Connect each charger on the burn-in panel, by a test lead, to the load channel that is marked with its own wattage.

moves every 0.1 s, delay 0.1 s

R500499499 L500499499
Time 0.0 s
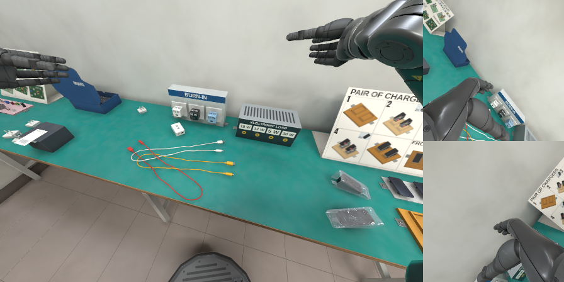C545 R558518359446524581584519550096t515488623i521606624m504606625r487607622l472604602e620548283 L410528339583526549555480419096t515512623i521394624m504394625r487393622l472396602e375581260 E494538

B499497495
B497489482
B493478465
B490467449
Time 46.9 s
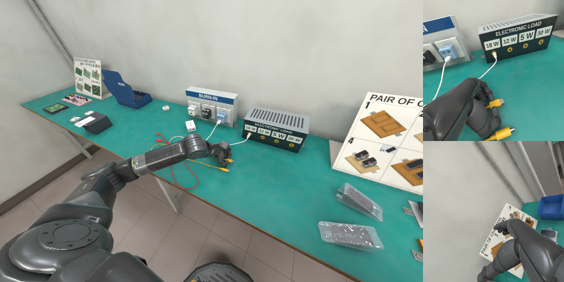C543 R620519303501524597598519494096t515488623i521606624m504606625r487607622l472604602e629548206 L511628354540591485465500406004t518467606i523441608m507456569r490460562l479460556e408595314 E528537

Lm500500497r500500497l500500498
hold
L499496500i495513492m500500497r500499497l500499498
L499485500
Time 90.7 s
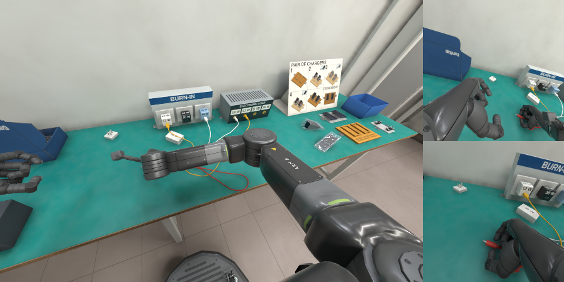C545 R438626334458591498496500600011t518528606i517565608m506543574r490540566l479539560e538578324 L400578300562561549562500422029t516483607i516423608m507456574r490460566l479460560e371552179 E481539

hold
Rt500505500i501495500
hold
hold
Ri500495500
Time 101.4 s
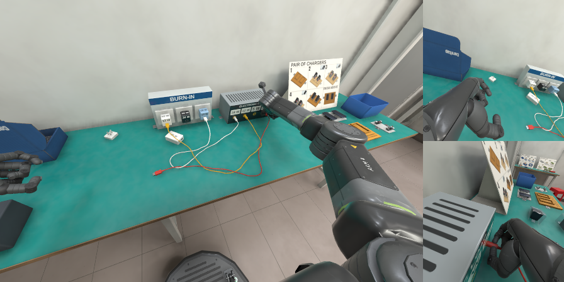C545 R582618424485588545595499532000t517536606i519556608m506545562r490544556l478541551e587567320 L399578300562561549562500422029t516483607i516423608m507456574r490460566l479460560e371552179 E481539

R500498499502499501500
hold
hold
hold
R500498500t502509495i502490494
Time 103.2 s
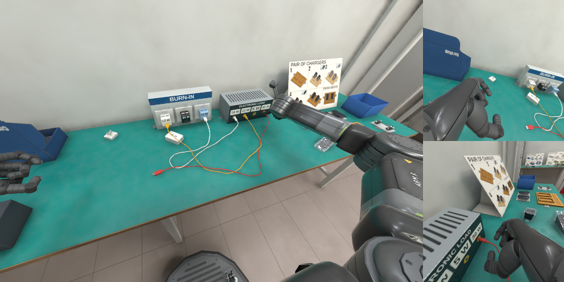C545 R575605407470576558589501545015t518526606i517568608m506544574r490541564l478539558e611563303 L399578300562561549562500422029t516483607i516423608m507456574r490460566l479460560e371552179 E481539

R447498465501478504500r500500502e514494485
R447498466501478503500r500499501l501500501
R447497466501477503500r500499501l500500501
R447498465501477503500
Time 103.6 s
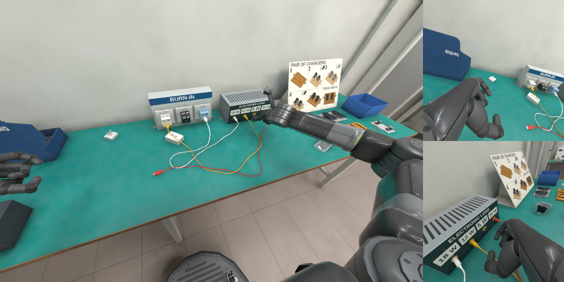C545 R555604394452573548573503568014t518526606i517568608m506543574r490541566l479539559e615562298 L399578300562561549562500422029t516483607i516423608m507456574r490460566l479460560e371552179 E481539

R447498466501477504500
R448498467501478504500
R448498467501478503500
R447497466501477503500
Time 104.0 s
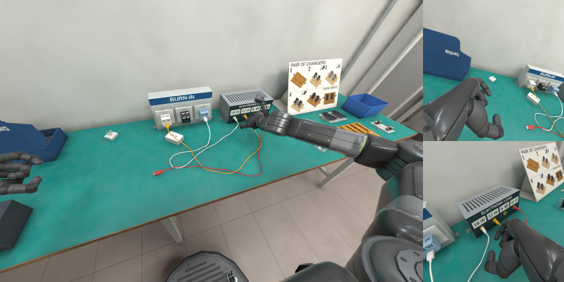C545 R537603383438570535554505584014t518526606i517568608m506543574r490540566l479539559e616562297 L399578300562561549562500422029t516483607i516423608m507456574r490460566l479460560e371552179 E481539

R447497467501477503500e495500507
R447497467501478504500
R447497467501478504500
R447498467501478503500
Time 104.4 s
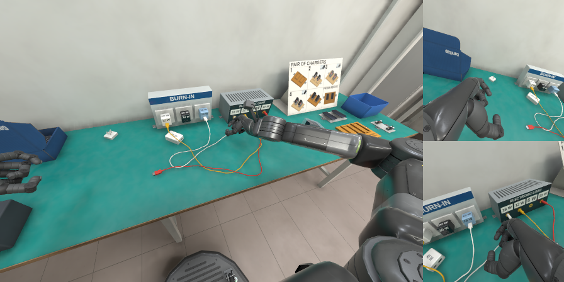C545 R514602368427567514524505597014t518526606i517568608m506543574r490540566l479539559e613563300 L399578300562561549562500422029t516483607i516423608m507456574r490460566l479460560e371552179 E481539

R447500468501478503500
R447504467501478503500
R447507467501478503500
R448511467501478503500e475508520
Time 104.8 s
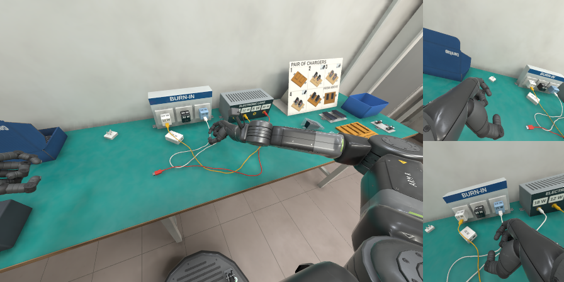C545 R494603355424564494495504600014t518526606i517568608m506543574r490540566l479539559e606567307 L399578300562561549562500422029t516483607i516423608m507456574r490460566l479460560e371552179 E481539

R448514468501479503500e471509521
R449515469501479503500e468509521
R451515471501480503500e467510520
R456514473501482503500e467507518
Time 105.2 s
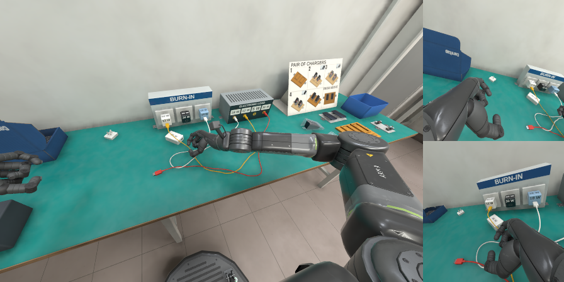C545 R477608343425562476471502596014t518526606i517568608m506543574r490540566l479539559e598570313 L399578300562561549562500422029t516483607i516423608m507456574r490460566l479460560e371552179 E481539

R465511478501486503500
R474507484501489502500
R486504491
hold
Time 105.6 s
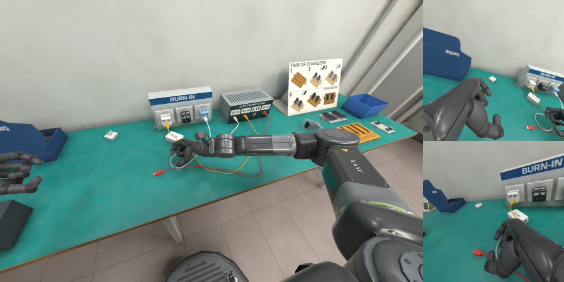C545 R464612335429560463454500589014t518526606i517568608m506543574r490540566l479539559e586572320 L399578300562561549562500422029t516483607i516423608m507456574r490460566l479460560e371552179 E481539

hold
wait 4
R502499500
hold
hold
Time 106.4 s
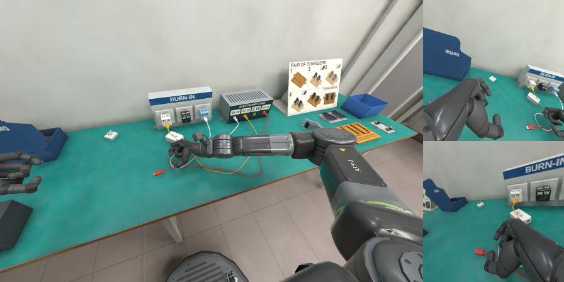C545 R464613335429560463454500589014t518526606i517568608m506543574r490540566l479539559e586572319 L399578300562561549562500422029t516483607i516423608m507456574r490460566l479460560e371552179 E481539

hold
R498501498501500497500
R494504496503499493500
R488507493506499489500
R485509492508499486500
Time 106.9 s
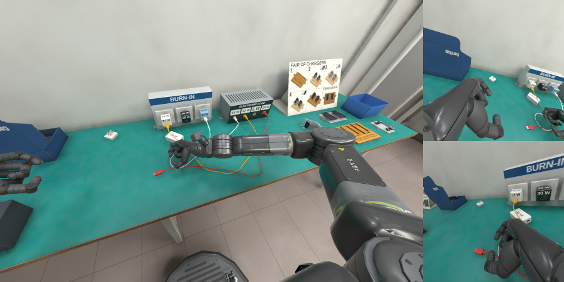C545 R463614334432563464454500589014t518526606i517568608m506543574r490540566l479539559e584572320 L399578300562561549562500422029t516483607i516423608m507456574r490460566l479460560e371552179 E481539

R483510491509500485500
R483511491509500483500
R483511491509500483500
R484511492509500484500
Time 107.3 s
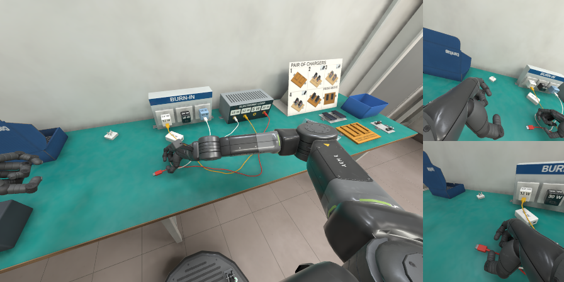C545 R456619331448581472453500588014t518526606i517568608m506543574r490540566l479539559e570570325 L399578300562561549562500422029t516483607i516423608m507456574r490460566l479460560e371552179 E481539

R486512492507500487500
R489512494506500490500
R494513496503500494500
R497512497
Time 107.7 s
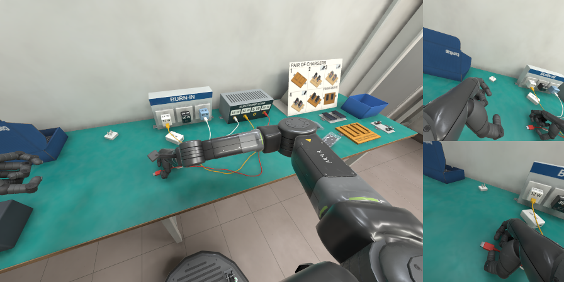C545 R452623329461590479453500588014t518526606i517568608m506543574r490540566l479539559e561569327 L399578300562561549562500422029t516483607i516423608m507456574r490460566l479460560e371552179 E481539

R500509498
hold
hold
hold
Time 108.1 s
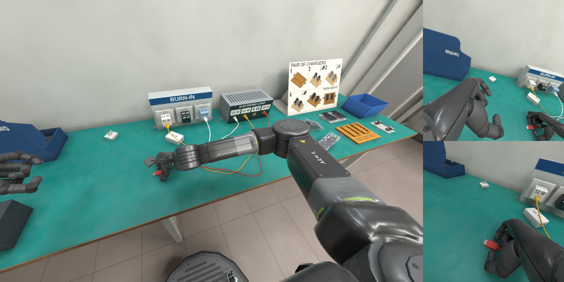C545 R451627329463591480453500588014t518526606i517567608m506543574r490540566l479539559e559571327 L399578300562561549562500422029t516483607i516423608m507456574r490460566l479460560e371552179 E481539

Rt500505500i501495500
hold
hold
Ri500495500
Ri500495500
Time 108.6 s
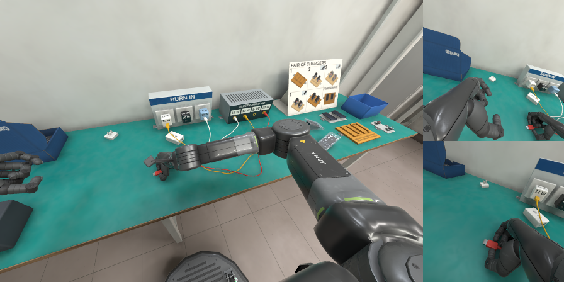C545 R451627329463591480453500588007t518531606i518562608m506543574r490540566l479539559e559571327 L399578300562561549562500422029t516483607i516423608m507456574r490460566l479460560e371552179 E481539

Rt499502500i500495500
Rt500501500i500499500
Rt500504498i501496498m500500499r500500499l500500499
Rt501509496i502492495m500500497r500500497l501500497
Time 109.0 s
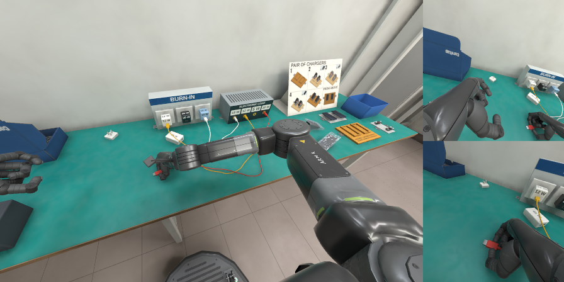C545 R451627329463591480453500588005t518532606i518560608m506543574r490540566l478539559e559571327 L399578300562561549562500422029t516483607i516423608m507456574r490460566l479460560e371552179 E481539

Rt501512494i502488493
R501500500t501511495m500500497r500500497l501501497
Rt501512494i503487493m500500497r500500497l501500498
Rm500500497l500500498
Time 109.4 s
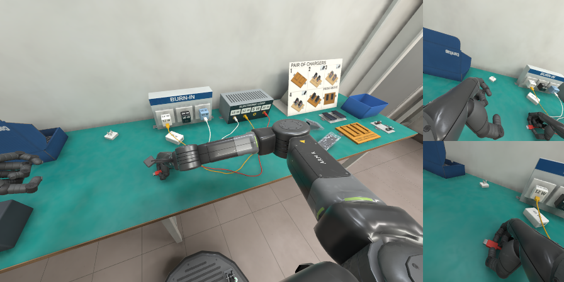C545 R451627329463591480453500588004t519533606i518559607m506544570r490540563l479540556e559571327 L399578300562561549562500422029t516483607i516423608m507456574r490460566l479460560e371552179 E481539

Rm500500497r500500497l500500498
Rt500511495i498488494m500500497l500500498
Rt501512494i497487492m500500497r500501497l500501498
R501493500m500500497l500501498
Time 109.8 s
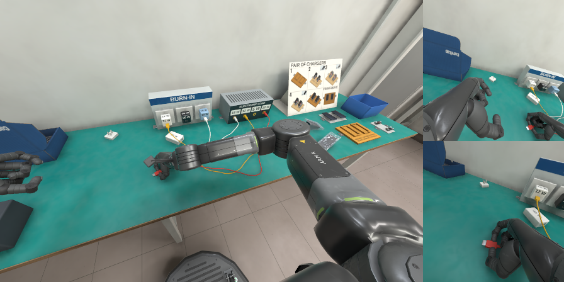C545 R451627329463591480453500588003t518533606i520559608m506544566r490540559l479540553e559571327 L399578300562561549562500422029t516483607i516423608m507456574r490460566l479460560e371552179 E481539

R501482500m500500497r500501498
R502468502500502500500t501510495i501488493m500501498r500501498l500501499e501479504
R505459505500506500500t501506497i500492496m500501498l500501499e502474504
R508459510500512500500t501504498i500493497m500501499r499501499
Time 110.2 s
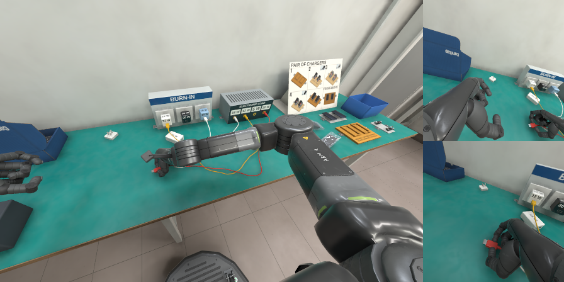C545 R452618330462591481455500590004t518533606i519559608m506544563r490542557l478541551e560565328 L400578300562561549562500422029t516483607i516423608m507456574r490460566l479460560e371552179 E481539

R511468514500517500500r499501499
R513479516500520500500t500505497
R513483517501521500500t500506497i501492496
R513485517501521500500i501493496r500501500
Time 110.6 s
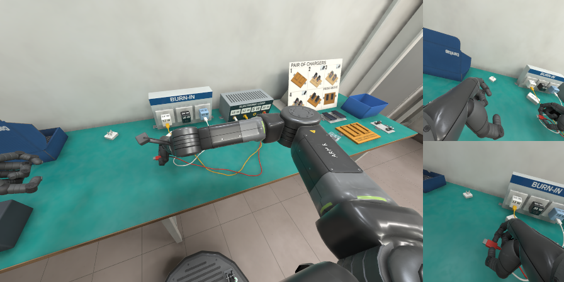C545 R455609335459591489475500597004t519533607i519559608m506545562r490542556l478542551e560561328 L399578300562561549562500422029t516483607i516423608m507456574r490460566l479460560e371552179 E481539

R513487517500522500500t500505497
R513491518500522500500
R513495518500522500500
R513497518500522500500
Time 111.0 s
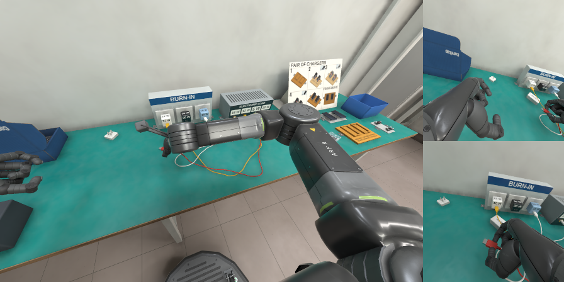C545 R460605342458591501502500600004t519533606i518559608m506545562r490543556l478542551e558559329 L399578300562561549562500422029t516483607i516423608m507456574r490460566l479460560e371552179 E481539

R513499518500522500500
R512499517500521500500
R512499517500521500500
R513499517500522500500
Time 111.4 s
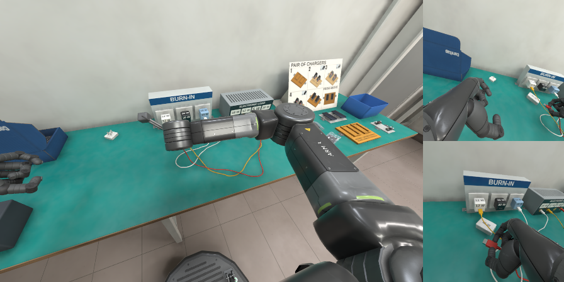C545 R465604350460590514533500594004t519533606i518559608m506545562r490543556l478542551e554560329 L399578300562561549562500422029t516483607i516423608m507456574r490460566l479460560e371552179 E481539

R513500517500522499500
R513500517500522499500
R512499517500522500500e485492500
R512499518501522500500e485487500
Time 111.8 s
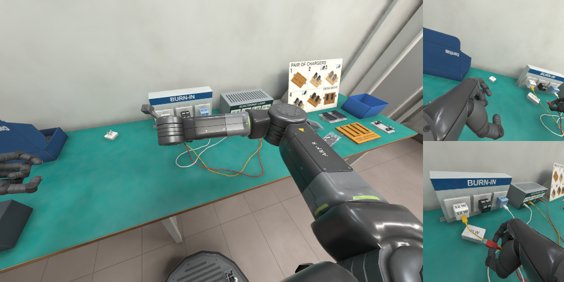C545 R469605357466591524559500581004t519533606i518559608m506545562r490543556l478542551e549559329 L400578300562561549562500422029t516483607i516423608m507456574r490460566l479460560e371552179 E481539

R512499518501522500500e484482500
R513502518500522500500e484486499
R513504519500521500500e484487499
R513507519500521500500e483492498
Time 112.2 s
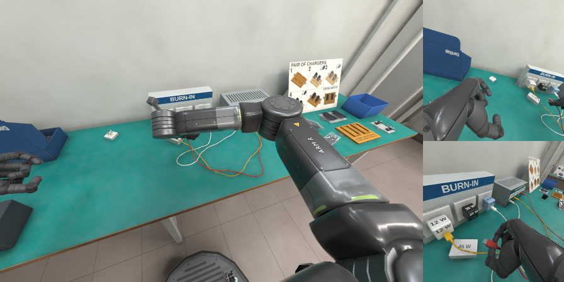C545 R474606365474591533579500561004t519533606i518559608m506545562r490543556l478542551e544554328 L400578300562561549562500422029t516483607i516423608m507456574r490460566l479460560e371552179 E481539

R513509520500521500500
R510509522500520500500
R506510526500517500500
R501508527500513500500
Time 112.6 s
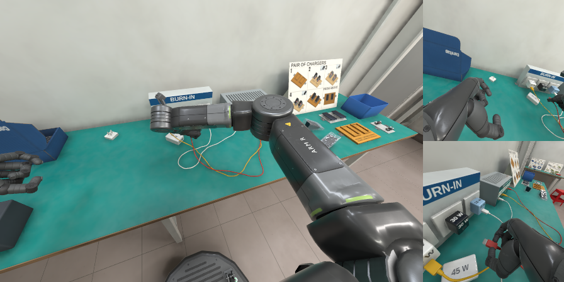C545 R478609372482591538591500542004t519533606i518559608m506545562r490543556l478542551e539554328 L400578300562561549562500422029t516483607i516423608m507456574r490460566l479460560e371552179 E481539

R497505526500508500500
R496502519500504500500t499506497i501492496
R498500510t499508496i501491495
Rt499506497i501492496
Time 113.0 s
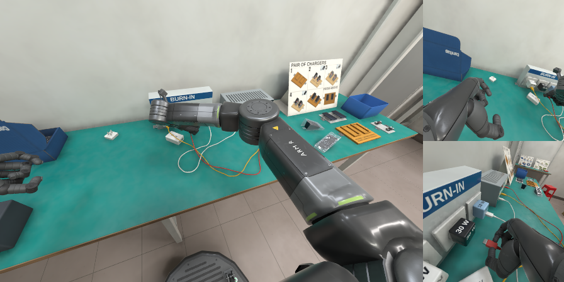C545 R477611381487591539595500532004t518533607i518559608m506545562r490543556l478542551e531556326 L400578300562561549562500422029t516483607i516423608m507456574r490460566l479460560e371552179 E481539

Rt500505497i502493496
Ri501493496
R500499500501500500500
R498499505501499499500
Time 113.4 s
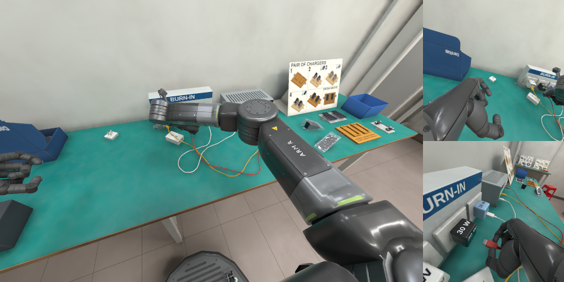C545 R477611381487591540595500532004t518533606i518559608m506545562r490543556l478542551e531556326 L400578300562561549562500422029t516483607i516423608m507456574r490460566l479460560e371552179 E481539

R497499511501499498500
R496498515501499497500
R496498514502499497500
R497498509
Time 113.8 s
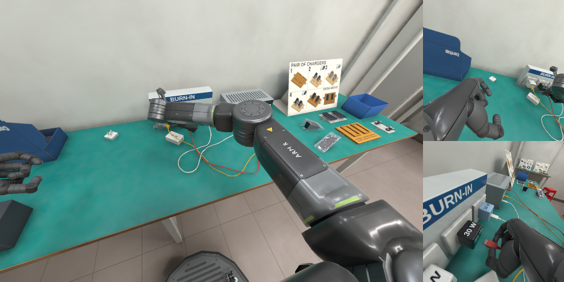C545 R475611386489591541594496533004t518533606i518559608m506545562r490543556l478542551e526557324 L400578300562561549562500422029t516483607i516423608m507456574r490460566l479460560e371552179 E481539

hold
hold
hold
hold
R501499500
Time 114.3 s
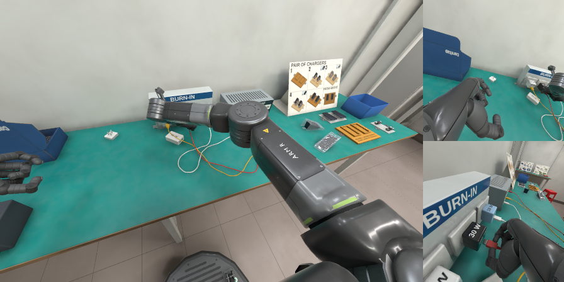C545 R474611387490590542594495534004t518533606i518559608m506545562r490543556l478542551e525557324 L400578300562561549562500422029t516483607i516423608m507456574r490460566l479460560e371552179 E481539

R501499501
hold
R501499502
hold
R500500502
